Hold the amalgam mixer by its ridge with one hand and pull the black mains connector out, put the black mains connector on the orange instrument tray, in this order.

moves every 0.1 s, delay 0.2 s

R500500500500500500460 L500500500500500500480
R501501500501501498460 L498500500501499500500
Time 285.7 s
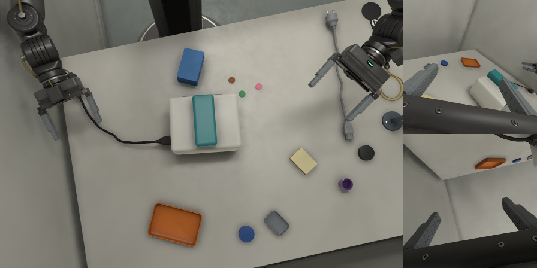C582 R418707282537531412592497538110e386681405 L575682294433519428425485565110e623636402

R504501501503502495460 L495501499501498499500
R507502502506504492468 L492502498502497499500
R510503502508505489500 L489503498503496499500
R512504503510506486500 L485504498505495498500
R512503503510506486500 L481505498506494497500
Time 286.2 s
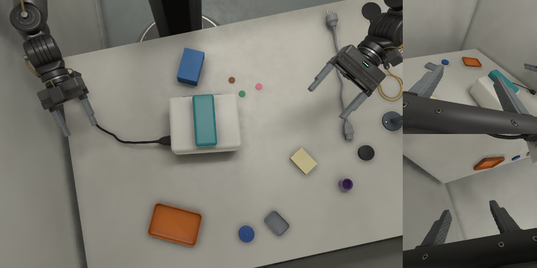C582 R420707282536533413593487534065e388681405 L572683294436521426423484562090e623636402

R512503503511505486500 L479505497506493497500
R512503502511505486500 L478505497506493497500
R512503502511505485500 L477506497506492497500
R513503502511505486500 L476506497507492497500
R512503502512505486500e511503495 L476506497507493497500
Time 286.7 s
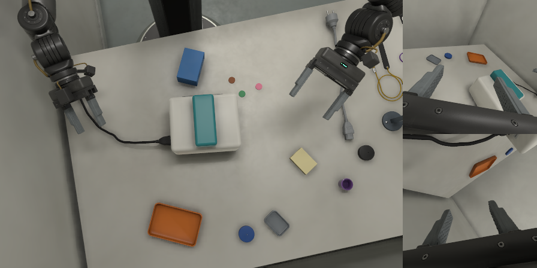C582 R426709283537540416589458520065e394682405 L562686292446532422416482551090e621640402

R512503502512505486500 L476506498507493497500
R512502502512504486500 L475507498507493497500
R512502502512504487500 L475506498507493496500
R511502502513504487500 L474506498507493496500
R512503502514504487500 L473505499507493496500
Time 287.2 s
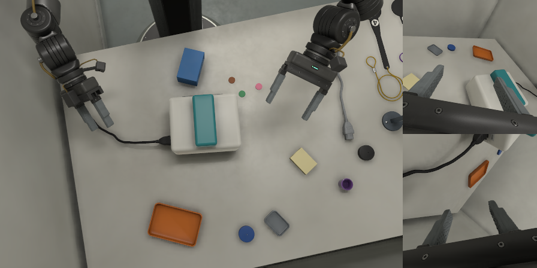C582 R433710284541547422576435501065e398684403 L550689291459544420409481537090e614649399

R512503501514504488500 L474505499507493497500
R513502501514504488500 L473505499507493496500
R513502501514503488500 L473505500507494496500
R512503501514503488500 L473504500507494496500
R512503500514504489500 L473503500508494496500
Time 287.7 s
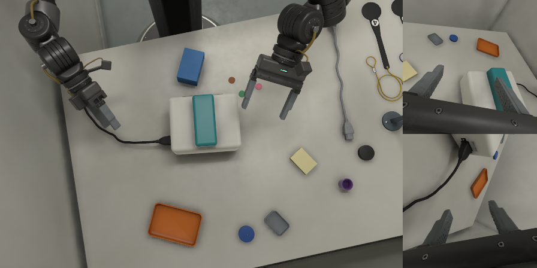C582 R439712285547555431558422478065e399685397 L536692290473556422404484523090e603661393

R513503500515504489500e505501482 L472502500508494496500
R513503500515504489500 L474501500508494496500
R514503499516505490500 L474501501508494496500
R514504498516505491500 L475499501508495496500
R515505498516505492500 L475499501509495496500e459515481
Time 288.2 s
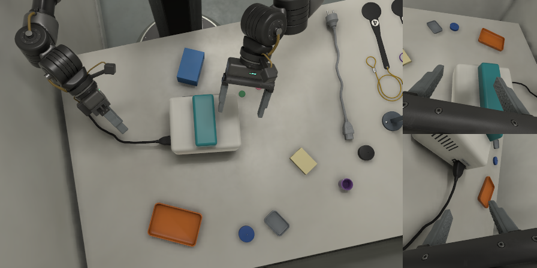C582 R445713285554561442539421454065e400685388 L522693291485568428401489510090e587672383

R515506497516506492500 L475497501509495496500e455515483
R516506496516507493500 L477496501509495497500
R516507496517507495500 L479495501509495497500
R518508495517508496500 L480494501509496497500
R517510494516509497500 L483493501507497497500
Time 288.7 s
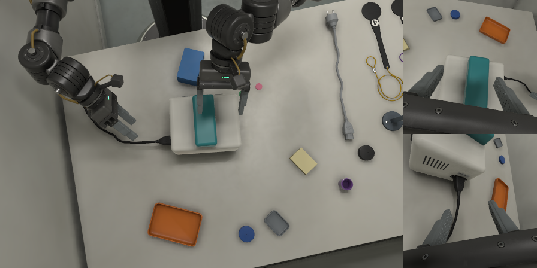C582 R453716284558568454522433429065e404685377 L510692291496579439400495500090e567679374

R518511493515509498500 L486495501506497498500
R516510493513508500500 L490496500505497498500
R512508494509506501500 L493497501504498499500
R507505497506504501500 L495497500503499499500
hold
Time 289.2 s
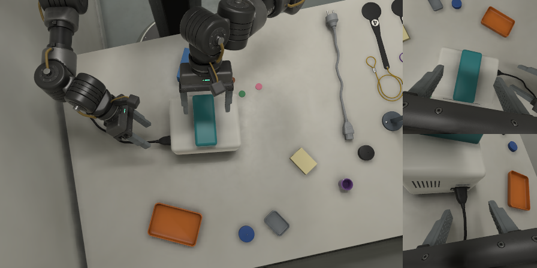C582 R463722280554577465507455411065e413683365 L502689292503586449400500494090e550680365

L499499500500500500500
hold
hold
R502502500502500500500 L501505498
R503504499505500501500 L500512494
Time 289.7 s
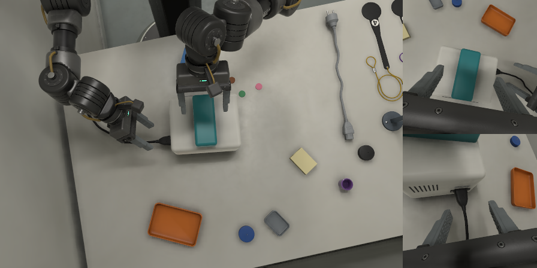C582 R463722280553578466506457410065e414683364 L501689292503587450400500494090e548680365

R506508499509500502500e511494482 L500523488
R508511498514500502500 L501533483
R510514498517500503500 L502540479
R510514497519501503500 L502542477
R510514499518500503500 L501536479
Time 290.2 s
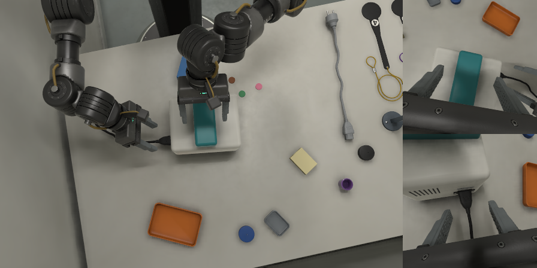C582 R466726279551583479506472404065e418680357 L501700286503587450400500494090e552679364

R508512500516500503500 L501528484
R508512501512500503500 L500521488
R509513501 L501516491
R509514501502500501500 L501510495
R508514500 L501505498500499500500
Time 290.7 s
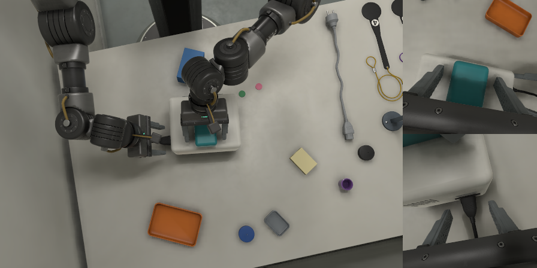C582 R471733279547588502507499400065e422672339 L502715277503587450400500494090e556676358

R505510499
R502505500
hold
hold
R500500500500500500460 L500499501500500500460
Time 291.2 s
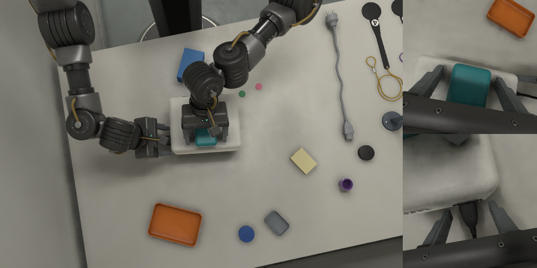C582 R474738279547588503506500400065e422671338 L502717276504587450400500493090e556675357

R500500500500500500460 L500499500500500500460
R500500500500500500460 L500500500500500500460
R500500500500500500460 L500500500500500500460
R500500500500500500473 L500500500500500500472
hold
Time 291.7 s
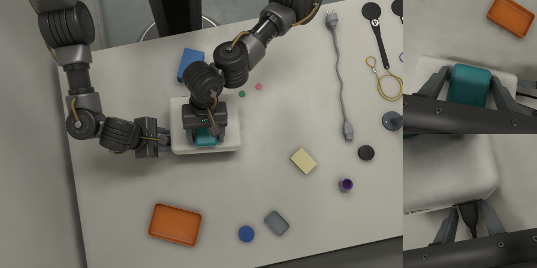C582 R474738279547588503506500400035e422672338 L502717276504587450400500493067e556675357

hold
hold
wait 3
R498499500
R495499500 L500500500
R491499499
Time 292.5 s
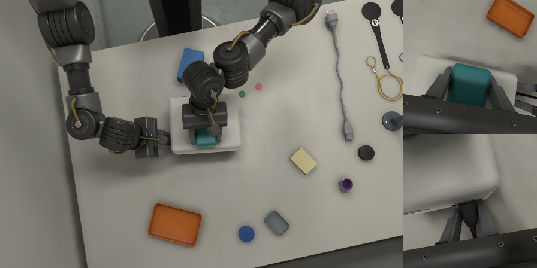C582 R474739279547588503507500400029e422672338 L502717276504587450400500493060e556675357

R488499499 L500500500500500500500
R484499498
R481499498
R478499497
R475500497
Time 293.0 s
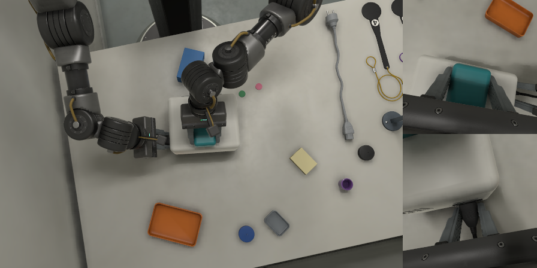C582 R472739279548588503507500400029e421672338 L501717276503587450400500494060e556675356

R473501497
R475501497
R491500500
R499499500500500500500
L503500501
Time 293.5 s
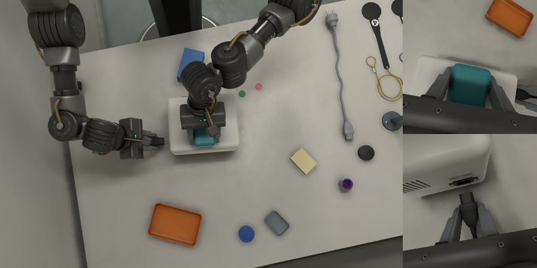C582 R463739278547588503506500400029e416672338 L501717276504587450400500493060e556675356

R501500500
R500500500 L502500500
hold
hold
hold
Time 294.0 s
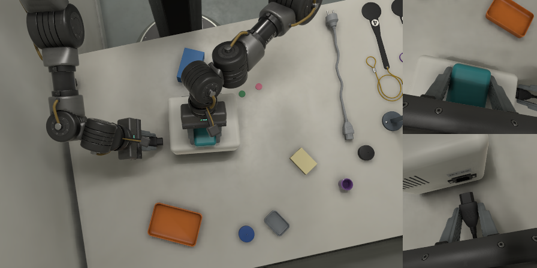C582 R462738278547588503506500400029e416672338 L502717276504587450400500493060e556675357

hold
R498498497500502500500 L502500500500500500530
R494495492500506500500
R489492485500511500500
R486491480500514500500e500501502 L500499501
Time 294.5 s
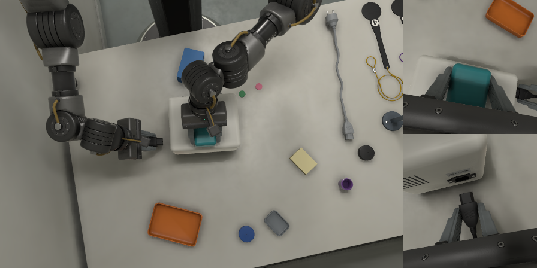C582 R462738277547588502505500400029e415672338 L502717276503587450400500493060e556675357

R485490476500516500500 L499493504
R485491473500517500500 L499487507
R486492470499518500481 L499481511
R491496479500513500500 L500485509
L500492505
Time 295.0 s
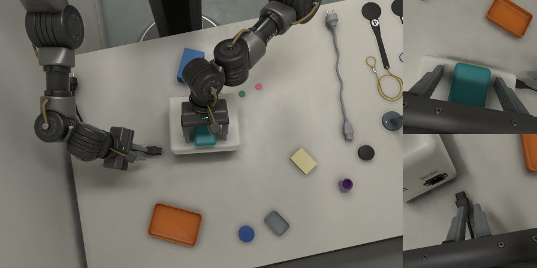C582 R455734267546588491481500402015e415671337 L502715278503587450400500493090e556676358

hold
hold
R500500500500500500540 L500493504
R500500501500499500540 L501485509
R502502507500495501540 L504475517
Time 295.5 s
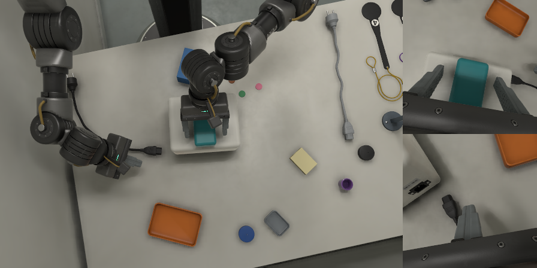C582 R453733261545588486470500405000e414671336 L502711280503587450400500493090e556677360

R504506513500491501540 L509469523
R507509519500487502540 L518468528
R508512521500485502532 L526470530
R509515519500487502500 L528473529
R509517514501490502500 L527475526e502505524
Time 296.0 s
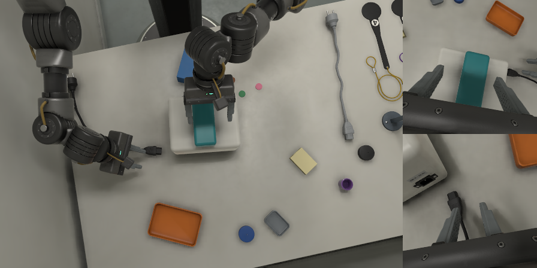C582 R454735266545589491481500402043e414671336 L506698289503587450400500493090e553680369

R509516508 L521481520e504503516
R507514502500498500500 L515487514e503501510
R507513500 L508494507e501501504
R505511499 Le501500500
R504507500 L500500500
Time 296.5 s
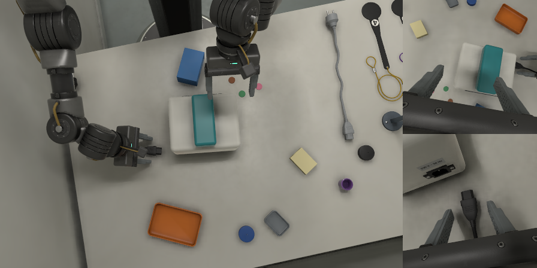C582 R459744272544590498496500400060e414671336 L518686301503587450400500493090e553683381

R501502500
hold
hold
R500500500500500500460
R500500500500500500460
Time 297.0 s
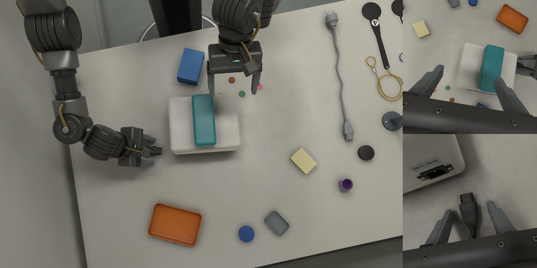C582 R461746272544590498496500400060e415671335 L518686302503587450400500493090e553683381

R500500500500500500460
R500500500500500500465
hold
hold
R500499500
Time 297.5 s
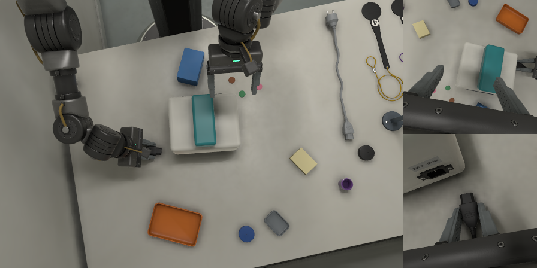C582 R461746272544590498496500400029e415671335 L518686302503587450400500493090e553683381

R499495498500503500500
R498491496500505500500
R496487493500508500500
R494484490500511500500
R492482485500514500500
R489481480500516500500
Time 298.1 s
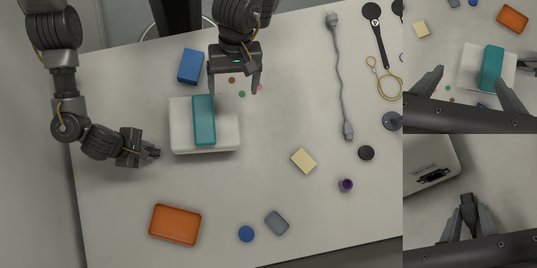C582 R459742269543590494487500401029e415672338 L518686302503587450400500493090e553683381

R487484476500517500500
R485487473500518500500
R484490471500518500500
R482491470500518500500
R483493472499516500500
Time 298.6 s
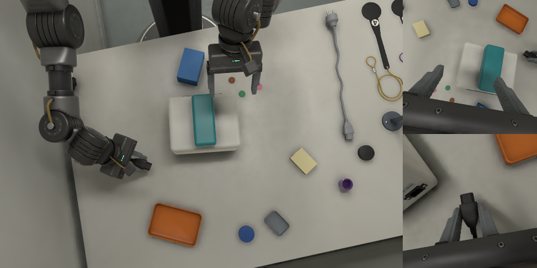C582 R454735260541590484462500408029e415672337 L518686302503587450400500493090e553683381

R484493474499515501500
R488495479500512501500
R492496486500509500500
R496498493
hold
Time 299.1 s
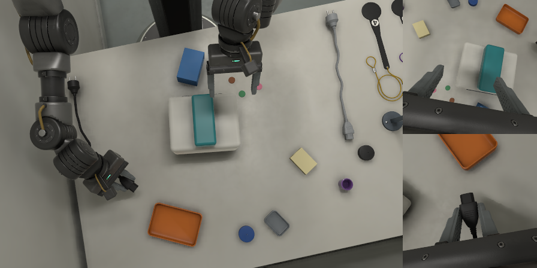C582 R445731246534590473438500422029e413669332 L518686302503587450400500493090e553683381

hold
hold
hold
hold
hold
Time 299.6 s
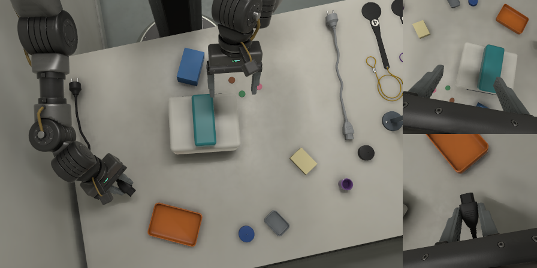C582 R444730244533590471435500424029e413668332 L518686302503587450400500493090e553683381

hold
B502500502
B511500511
B525501527
R502501497 L502501497 B540502544
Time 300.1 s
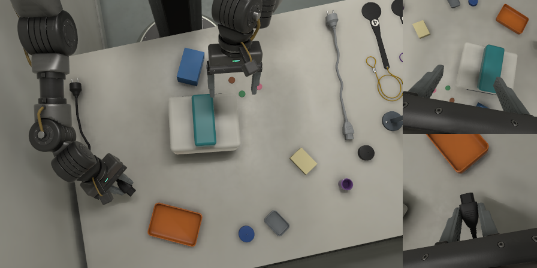C582 R445730244533590471435500424029e413668331 L519686302504587450400500493090e553683380

R504503494 L504503494501499500500 B549502552
L504503495 B550502550
B542502544
B527501530
R497495507
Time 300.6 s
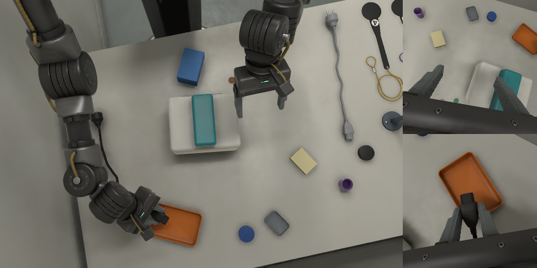C582 R473731221537590477447500415029e428668303 L537687289511587452403500478090e560683372

R495495507 L495497507
hold
L498499500
hold
hold
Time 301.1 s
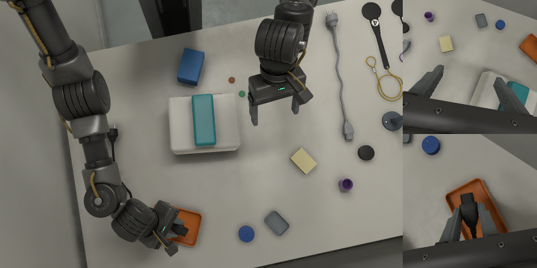C582 R482730216539590478451500413029e434668295 L543686287514587452404500473090e562683370

hold
R499498502
hold
L500500500
hold
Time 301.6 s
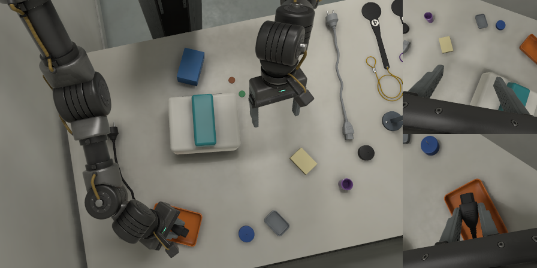C582 R483730215538590479451500413029e434668295 L544686286514587452404500473090e562683370

hold
hold
hold
R499506500
R498515498
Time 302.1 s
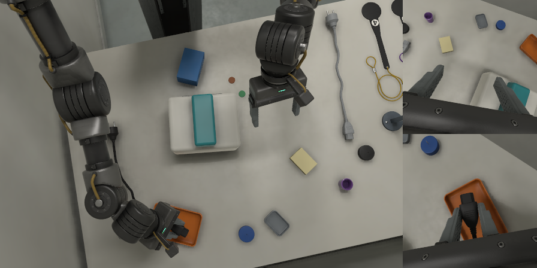C582 R483731215538590479451500413029e434668295 L544687286514587452404500473090e562683370

R497523497
R497527497
R499523498
R499516500
R500511500
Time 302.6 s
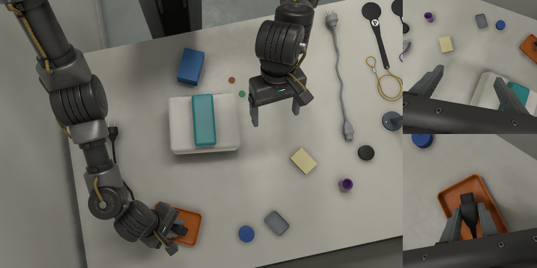C582 R482741214539590479451500413029e434665291 L544686286514587452404500473090e562683370

R500509500
R500506500
hold
hold
R499501501500500500521
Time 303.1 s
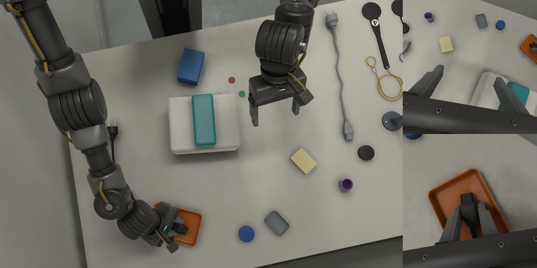C582 R482745214539590478451500413029e434664289 L544686286514587452404500473090e562683370

hold
hold
hold
R501498500
R500492501
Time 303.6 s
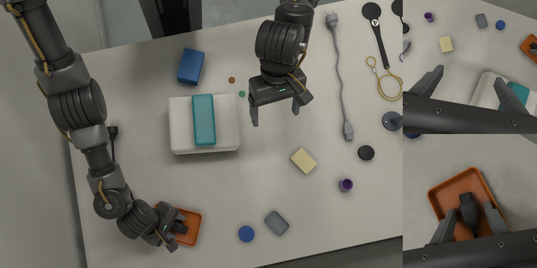C582 R481746214539590478451500413050e434664289 L544686286514587452404500473090e562683370

R498485502
R496478503
R494472506
R490467515495500498500
R486463523490500495500
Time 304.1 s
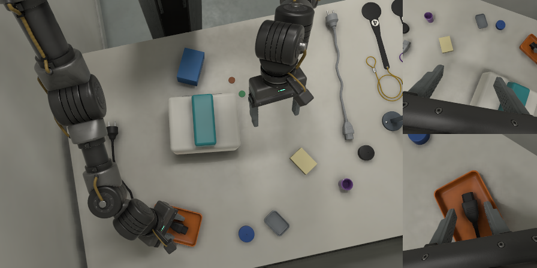C582 R480738215539590478451500413050e432667293 L544686286514587452404500473090e562683370

R483465530488500494500
R483468531488500494500e496522551 L499499501
R486477525490500496500e499515540
R491485517493500497500
R496493508
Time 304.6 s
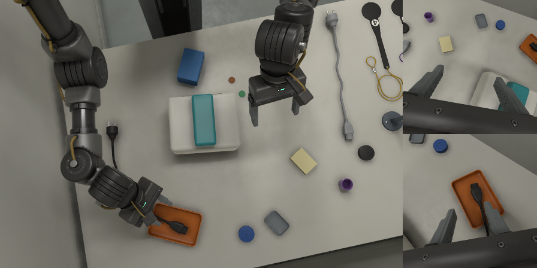C582 R473721228545581463450488414050e429679314 L543686286514587452404500473090e562683370

hold
hold
hold
hold
hold
hold
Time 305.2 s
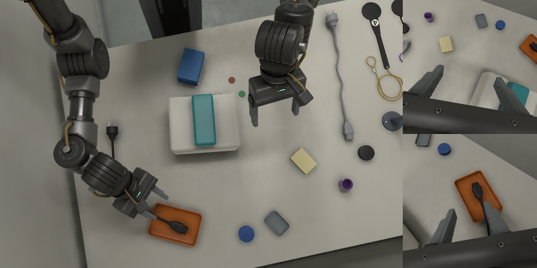C582 R471718231546579459450485415050e428682321 L543686286514587452404500473090e562683370

hold
hold
hold
hold
hold
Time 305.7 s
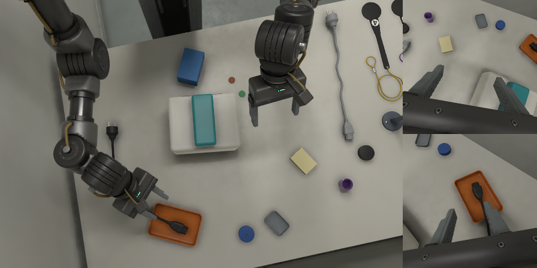C582 R471718231546579460450485415050e428682321 L543686286514587452404500473090e562683370

hold
hold
hold
hold
hold
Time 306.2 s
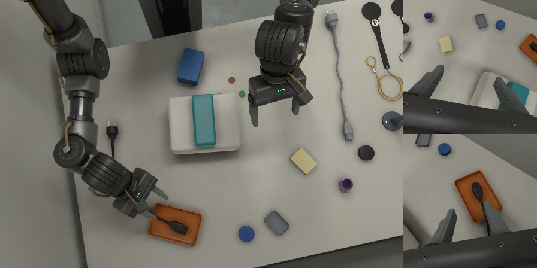C582 R471718231546579460450485415050e428682321 L543686286514587452404500473090e562683370

done
